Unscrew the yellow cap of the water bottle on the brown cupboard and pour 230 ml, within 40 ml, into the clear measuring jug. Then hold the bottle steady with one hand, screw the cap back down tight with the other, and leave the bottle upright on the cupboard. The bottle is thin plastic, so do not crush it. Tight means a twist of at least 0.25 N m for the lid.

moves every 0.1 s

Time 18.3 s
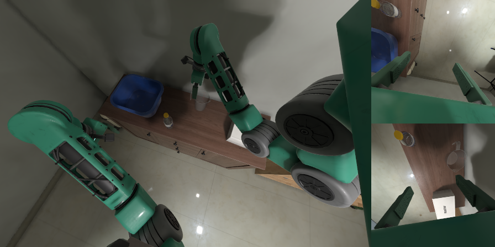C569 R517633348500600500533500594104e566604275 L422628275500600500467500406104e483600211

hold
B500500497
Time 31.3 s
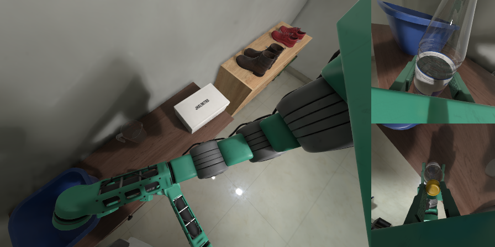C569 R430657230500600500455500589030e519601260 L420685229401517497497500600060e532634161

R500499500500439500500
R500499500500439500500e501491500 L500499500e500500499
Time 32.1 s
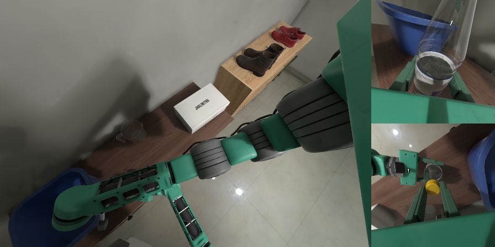C569 R430657229500600500410500456030e519595260 L420685229401517498498500600060e532634161

R500500500500439500500
R500499500500439500500
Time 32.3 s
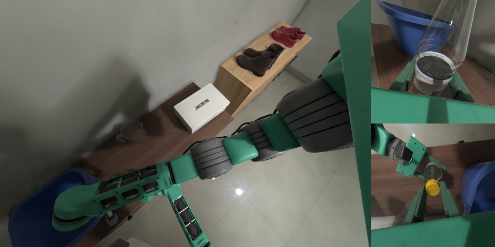C569 R430657229500600500435500424030e519594260 L420685229401517498498500600060e532634161

R500499500500439500500
R500500500500439500500
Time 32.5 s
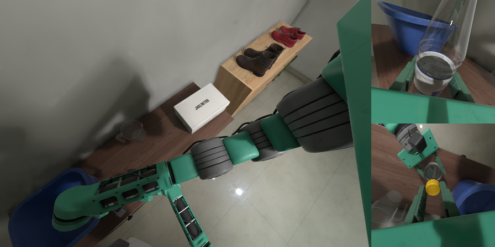C569 R430656229500600500482500402030e519592260 L420685229401517498498500600060e532634161

R500500500500438500500
R500499500500438500500e499497500
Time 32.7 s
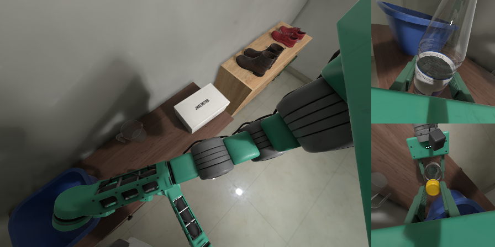C569 R430656229500600500524500403030e519591260 L420685229401517498498500600060e532634161

R500499500500439500500e499502500
R500499500500440500500
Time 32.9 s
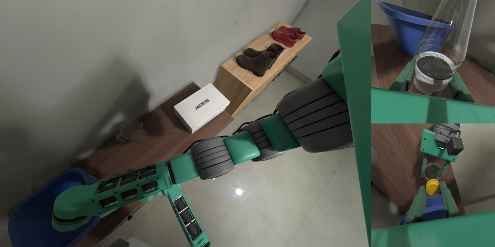C569 R430656229500600500561500421030e519591260 L420685229401517498498500600060e532634161

R500500500500439500500e499502500 Le501500499
R500499500500438500500
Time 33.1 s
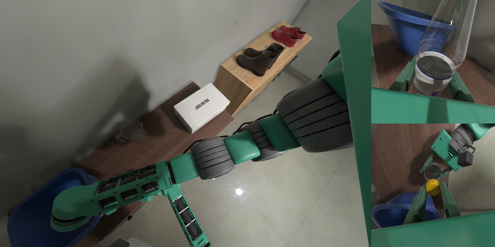C569 R430655229500600500588500452030e519591260 L420684229401517498498500600060e532634161

R500500500500439500500
R500500500500441500500e499501500 Le500499500
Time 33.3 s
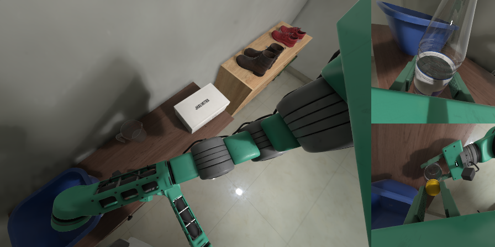C569 R430656229500600500600500492030e519590260 L420685229401517498498500600060e532634161

R500499500500448500500
R500498500500459500500
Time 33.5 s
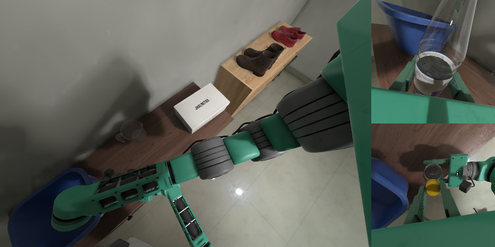C569 R430656229500600500596500529030e519591260 L420685229401517498498500600060e532634161

R500498501501470500500
R500498501501480500500 L500500500
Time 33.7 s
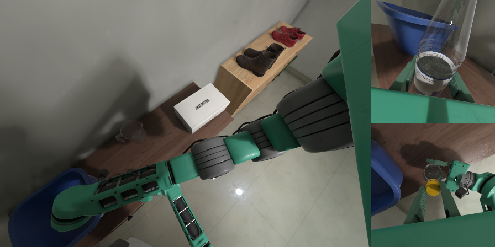C569 R430656229500600500589500546030e519590260 L420685229401517498498500600060e532634161

R499498500500490500500
hold
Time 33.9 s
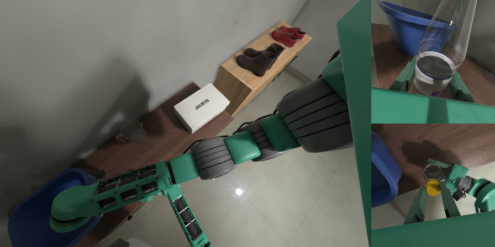C569 R430655229500600500582500557030e519590260 L420685229401517498498500600060e532634161

hold
R500500500500500500500
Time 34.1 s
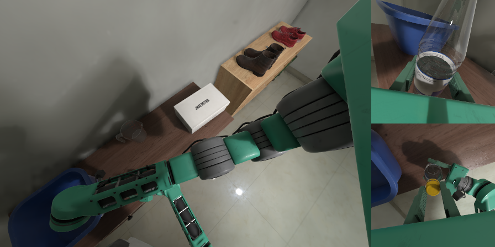C569 R430655229500600500582500557030e519590260 L420685229401517498498500600060e532634161

hold
R500496500
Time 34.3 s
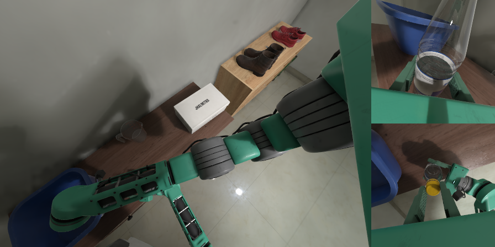C569 R430655229500600500582500557030e519590260 L420685229401517498498500600060e532634161

R500489500
R501477503
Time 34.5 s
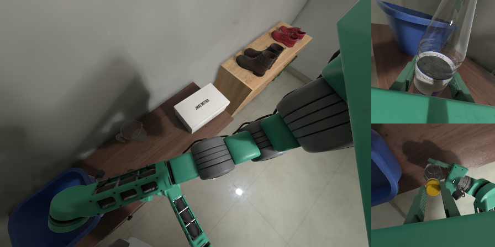C569 R430653229500600500582500557030e519589260 L420685229401517498498500600060e532634161

R503465508500502500500
R507464520500505500500
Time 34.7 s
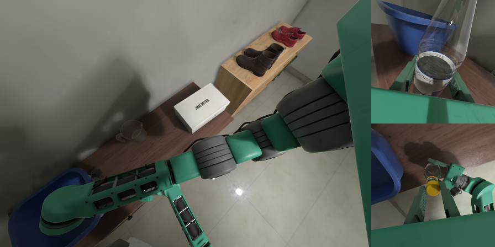C569 R430649230499600500582501557030e520587261 L420685229401517498498500600060e532634161

R512474536500508499500
R516487548500511499500
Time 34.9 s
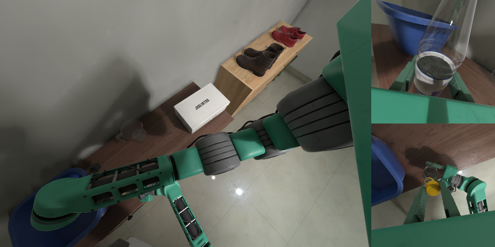C569 R432641237499600500585501552030e523587264 L420685229401517498498500600060e532634161

R518494553501512499500
R519498554501512499500e522513519 Le500499500
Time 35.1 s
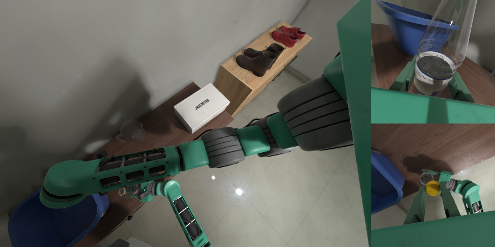C569 R436639247499600500589501545030e528588268 L420685229401517498498500600060e532634161

R519499554500512499500e520518518 Le500499501
R519500554500513499500e519518517
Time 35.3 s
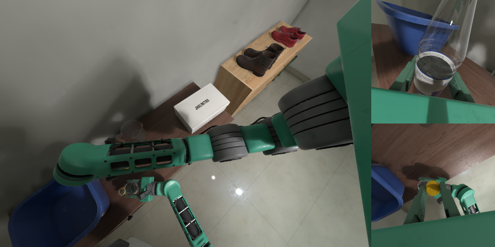C569 R439639258499600500593501538030e532591271 L420685229401517498498500600060e532634161

R519500554501513499500e517517515 Le501501499
R519500554501513499500
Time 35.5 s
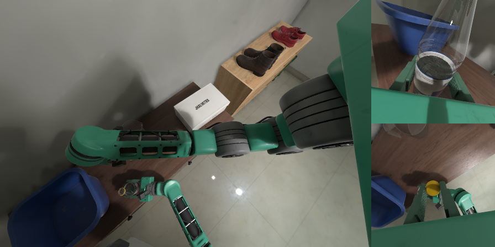C569 R443639268500600500596501530030e536594274 L420685229401517498498500600060e532634161

R519499554500512500500
R519499555500512500500e514509512 Le500499500
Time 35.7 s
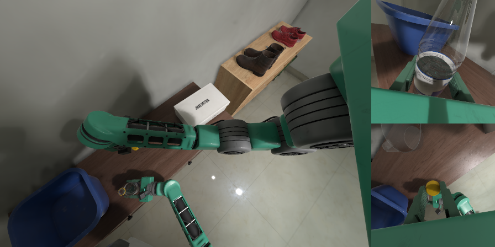C569 R446638278499600500598501522030e539596277 L420685229401517498498500600060e532633161

R519499555500512499500e512508512
R518499554501513499500 L500498500
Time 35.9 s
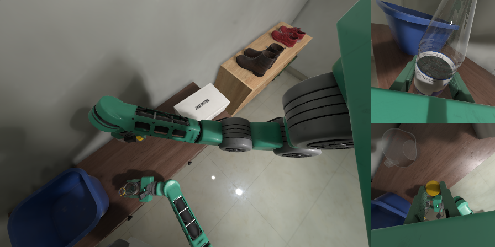C569 R450638289499600499599501514030e542598279 L420685229401517498498500600060e532633161

R518499554501513499500 L500495500
R518499552501512500500 L500489500
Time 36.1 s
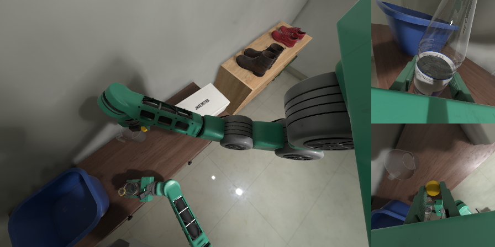C569 R454638300500600500600500504030e543598281 L420684229401517498498500600060e532633161

R518499551500511500500 L500483500
R516499546500510500500 L500479500500500500500
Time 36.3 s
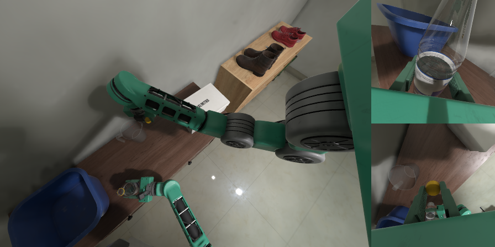C569 R457638310500600500600500497030e545598283 L420681229402517498498500600060e533633160

R513499540500509500500 L500481500
R510499530501507500500 L500485500
